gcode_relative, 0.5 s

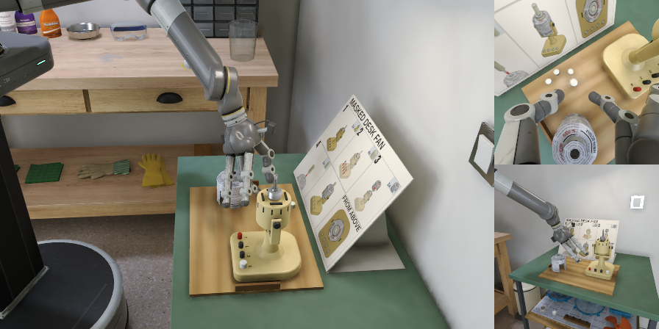R 776 104 102, 46 -11 -88, -24 -97 0, 44, tips 0 -35 176, 30 125 157, 0 32 178, -30 125 157. Camera 1005 -856 797, -23 81 -55, 96 29 3

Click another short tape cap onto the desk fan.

G91 G1 X46.7 Y59.6 Z-28.7 A0.5 B1.8 C0.8 S43.8
